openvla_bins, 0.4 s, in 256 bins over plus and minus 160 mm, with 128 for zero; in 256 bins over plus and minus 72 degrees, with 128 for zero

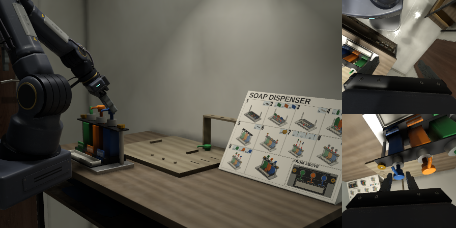R -210 -20 1408, 51 78 37, -42 -15 90, 38. L -642 -168 1437, -1 99 16, -93 -6 37, 110. Base. Camera 1192, 0 -99 -16

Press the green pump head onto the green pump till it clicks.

148 116 132 139 139 138 88 128 128 128 128 128 128 255 128 128 128
